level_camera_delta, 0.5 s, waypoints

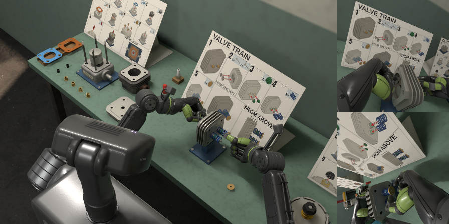R 193 1014 891, -78 9 62, 45 76 46, 17, tips 17 24 106, 17 69 108, 7 44 74, -10 40 66, -21 39 60. L 130 1011 954, 70 56 -44, -52 -1 -85, 0, tips 21 -44 80, 17 -50 125, 6 -44 74, -10 -40 66, -22 -39 60. Base. Camera 1127, 0 71 70, 100 0 0

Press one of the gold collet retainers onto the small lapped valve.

R502499499503503502498t500503500i500498500m500500499r500500500l500500500 L501500499t500500500i500497500m500500500r500500500l500500500 B500500500
